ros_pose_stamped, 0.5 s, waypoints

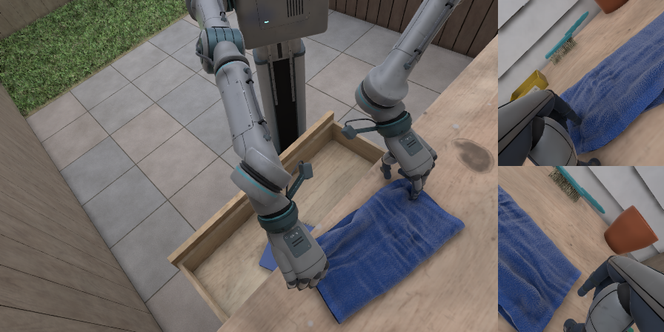R 789 -92 220, 5 -11 -99, 89 46 -1, 18, tips 15 22 122, 15 73 123, 6 36 87, -8 32 78, -18 32 70. L 633 155 178, 4 2 -100, -89 -45 -5, 30, tips 15 -15 122, 14 -84 122, 7 -36 87, -9 -31 78, -18 -32 70. Camera 938 -114 799, -57 -8 -82, 12 98 -17
right_pose: {position: {x: 0.7888, y: -0.0923, z: 0.2197}, orientation: {x: 0.516, y: 0.854, z: -0.034, w: 0.049}}
right_gripper: {position: 0.0182}
right_thumb: {thumb_x: 0.0148, thumb_y: 0.0215, thumb_z: 0.1216}
right_index: {index_x: 0.0152, index_y: 0.0734, index_z: 0.1230}
right_middle: {middle_x: 0.0064, middle_y: 0.0359, middle_z: 0.0871}
right_ring: {ring_x: -0.0085, ring_y: 0.0316, ring_z: 0.0784}
right_little: {little_x: -0.0179, little_y: 0.0324, little_z: 0.0700}
left_pose: {position: {x: 0.6327, y: 0.1553, z: 0.1780}, orientation: {x: -0.851, y: 0.524, z: -0.011, w: 0.020}}
left_gripper: {position: 0.0304}
left_thumb: {thumb_x: 0.0153, thumb_y: -0.0148, thumb_z: 0.1219}
left_index: {index_x: 0.0145, index_y: -0.0841, index_z: 0.1220}
left_middle: {middle_x: 0.0066, middle_y: -0.0363, middle_z: 0.0865}
left_ring: {ring_x: -0.0087, ring_y: -0.0311, ring_z: 0.0784}
left_little: {little_x: -0.0183, little_y: -0.0324, little_z: 0.0701}

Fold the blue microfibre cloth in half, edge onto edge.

right_pose: {position: {x: 0.7889, y: -0.0921, z: 0.2196}, orientation: {x: 0.516, y: 0.854, z: -0.034, w: 0.049}}
right_gripper: {position: 0.0176}
right_thumb: {thumb_x: 0.0144, thumb_y: 0.0218, thumb_z: 0.1216}
right_index: {index_x: 0.0148, index_y: 0.0730, index_z: 0.1225}
right_middle: {middle_x: 0.0064, middle_y: 0.0359, middle_z: 0.0872}
right_ring: {ring_x: -0.0085, ring_y: 0.0308, ring_z: 0.0781}
right_little: {little_x: -0.0177, little_y: 0.0327, little_z: 0.0707}
left_pose: {position: {x: 0.6350, y: 0.1587, z: 0.2002}, orientation: {x: -0.845, y: 0.532, z: -0.024, w: 0.041}}
left_gripper: {position: 0.0120}
left_thumb: {thumb_x: 0.0153, thumb_y: -0.0238, thumb_z: 0.1219}
left_index: {index_x: 0.0157, index_y: -0.0662, index_z: 0.1230}
left_middle: {middle_x: 0.0066, middle_y: -0.0362, middle_z: 0.0864}
left_ring: {ring_x: -0.0087, ring_y: -0.0309, ring_z: 0.0776}
left_little: {little_x: -0.0180, little_y: -0.0325, little_z: 0.0706}
